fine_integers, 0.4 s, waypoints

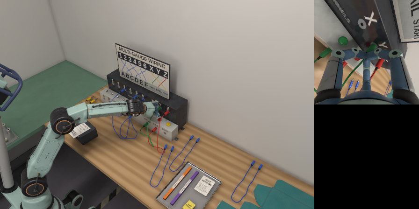R 706 -219 154, 77 -1 -64, 31 -87 39, 2, tips 0 -9 132, 7 4 128, -9 5 132. Base. Camera -168 -976 1186, 58 50 -65, 64 -77 -3
70575,-21899,15369,25631,6830,12017,179,0,-883,13161,658,415,12820,-877,496,13156,0,0,0

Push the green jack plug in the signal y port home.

71565,-21906,15273,25628,6821,12037,0,0,-34,12704,296,201,12609,273,-152,12400,1,3,1
